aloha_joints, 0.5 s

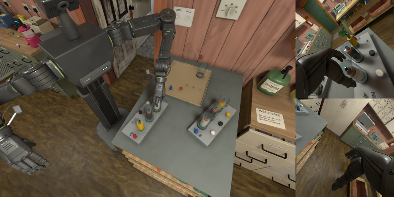R joints 109 113 -81 140 -92 80 -152, 324 -383 1174, 0 0 -100, 100 0 0, 81, tips 13 -10 103, 18 89 104, 3 90 105, -11 90 102, -24 88 86. L joints 103 65 -122 128 77 -34 8, 416 159 1002, 0 0 -100, -53 85 0, 68, tips 13 1 105, 20 -79 105, 5 -79 105, -8 -34 55, -18 -33 50. Torso joints 800. Base. Camera 697 -198 1651, -41 41 -81, 75 67 -4
[1.803, 1.130, -2.133, 2.227, 1.344, -0.592, 0.140, 0.84, 0.013, 0.001, 0.105, 0.020, -0.079, 0.105, 0.005, -0.079, 0.105, -0.008, -0.034, 0.055, -0.018, -0.033, 0.050, 1.897, 1.972, -1.415, 2.450, -1.599, 1.388, -2.652, 1.00, 0.013, -0.010, 0.103, 0.018, 0.089, 0.104, 0.003, 0.090, 0.105, -0.011, 0.090, 0.102, -0.024, 0.088, 0.086, 0.800, 0.000, 0.000, 0.000]

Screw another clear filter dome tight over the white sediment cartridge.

[1.795, 1.134, -2.137, 2.227, 1.333, -0.584, 0.138, 0.85, 0.014, 0.002, 0.105, 0.020, -0.079, 0.105, 0.005, -0.079, 0.105, -0.008, -0.034, 0.055, -0.018, -0.033, 0.050, 1.897, 1.973, -1.415, 2.450, -1.599, 1.387, -2.652, 1.00, 0.013, -0.010, 0.103, 0.018, 0.089, 0.104, 0.003, 0.090, 0.105, -0.011, 0.090, 0.102, -0.024, 0.088, 0.086, 0.800, 0.000, 0.000, 0.000]
